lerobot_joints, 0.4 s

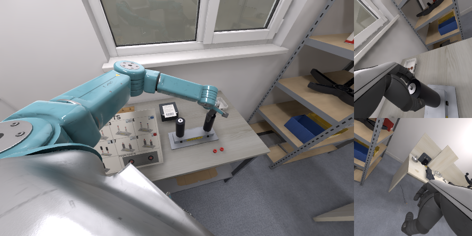R joints 94 58 -89 107 -126 105 -70, 504 -379 281, 0 0 -100, 41 -91 0, 22, tips 16 21 106, 17 72 108, 6 44 74. L joints 87 33 -100 92 44 -63 76, 585 154 168, 0 1 -100, -100 -4 0, 43, tips 14 -16 125, 24 -74 125, 6 -73 126. Torso joints 334. Base. Head 36 48. Camera 123 46 638, 54 39 -74, 59 -81 0
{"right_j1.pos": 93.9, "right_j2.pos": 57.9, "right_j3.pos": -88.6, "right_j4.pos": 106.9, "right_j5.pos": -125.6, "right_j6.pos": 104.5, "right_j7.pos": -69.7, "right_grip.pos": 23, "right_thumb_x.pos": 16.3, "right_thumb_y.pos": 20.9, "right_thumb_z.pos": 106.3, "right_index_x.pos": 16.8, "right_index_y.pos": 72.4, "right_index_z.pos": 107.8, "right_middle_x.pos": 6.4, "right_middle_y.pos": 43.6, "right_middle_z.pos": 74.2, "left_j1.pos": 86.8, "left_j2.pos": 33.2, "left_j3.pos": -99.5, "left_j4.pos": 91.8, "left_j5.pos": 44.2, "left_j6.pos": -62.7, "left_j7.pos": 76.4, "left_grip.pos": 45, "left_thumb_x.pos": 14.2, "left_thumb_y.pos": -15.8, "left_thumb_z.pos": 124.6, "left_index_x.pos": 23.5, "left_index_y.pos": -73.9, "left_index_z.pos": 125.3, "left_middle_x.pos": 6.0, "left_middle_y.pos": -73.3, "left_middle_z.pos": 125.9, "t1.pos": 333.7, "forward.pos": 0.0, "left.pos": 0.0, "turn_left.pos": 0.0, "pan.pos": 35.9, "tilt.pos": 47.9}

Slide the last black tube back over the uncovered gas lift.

{"right_j1.pos": 93.8, "right_j2.pos": 57.9, "right_j3.pos": -88.6, "right_j4.pos": 106.9, "right_j5.pos": -125.6, "right_j6.pos": 104.5, "right_j7.pos": -69.7, "right_grip.pos": 23, "right_thumb_x.pos": 16.2, "right_thumb_y.pos": 20.9, "right_thumb_z.pos": 106.3, "right_index_x.pos": 16.9, "right_index_y.pos": 72.5, "right_index_z.pos": 107.7, "right_middle_x.pos": 6.4, "right_middle_y.pos": 43.6, "right_middle_z.pos": 74.3, "left_j1.pos": 86.5, "left_j2.pos": 33.2, "left_j3.pos": -99.5, "left_j4.pos": 91.7, "left_j5.pos": 43.8, "left_j6.pos": -62.5, "left_j7.pos": 76.5, "left_grip.pos": 29, "left_thumb_x.pos": 14.6, "left_thumb_y.pos": -30.8, "left_thumb_z.pos": 122.4, "left_index_x.pos": 23.1, "left_index_y.pos": -66.7, "left_index_z.pos": 124.4, "left_middle_x.pos": 5.9, "left_middle_y.pos": -65.8, "left_middle_z.pos": 124.0, "t1.pos": 333.7, "forward.pos": 0.1, "left.pos": 0.0, "turn_left.pos": 0.0, "pan.pos": 35.8, "tilt.pos": 47.9}
